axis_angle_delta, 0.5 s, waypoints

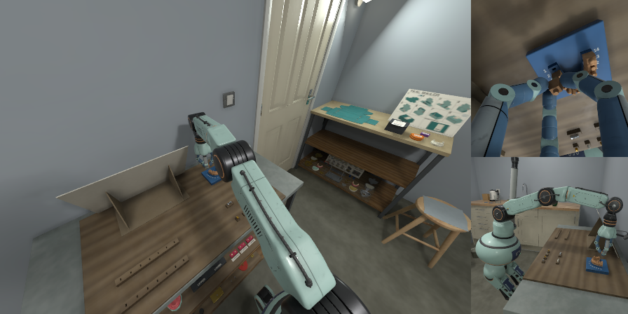R 635 -140 91, -7 0 -100, -82 -57 6, 13, tips 0 -10 146, 20 12 147, -8 5 146. Base. Camera 41 154 650, 60 -51 -61, -64 -77 0

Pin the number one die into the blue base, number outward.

position: 0.0 0.0 -1.9; rotation: 0.69 -0.58 -0.44 1.1; gripper: 1.0; thumb: 0.0 0.1 0.0; index: -0.1 -0.2 -0.1; middle: 0.1 -0.1 -0.1
base: 0.0 0.0 0.0
